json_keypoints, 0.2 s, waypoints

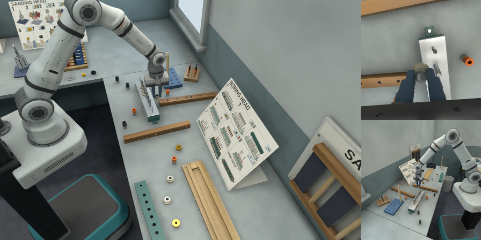R 558 -124 142, 0 -1 -100, -85 52 0, 19. Base. Camera -95 -858 1019, 51 45 -73, 69 -72 4
{"arm": {"points": [558.0, -122.6, 261.5, 574.3, -133.7, 141.6, 541.1, -113.3, 141.5]}, "base": [0.0, 0.0, 0.000]}

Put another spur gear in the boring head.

{"arm": {"points": [570.1, -41.0, 257.6, 578.3, -45.7, 137.6, 561.0, -35.5, 137.7]}, "base": [-0.9, 0.0, 0.000]}
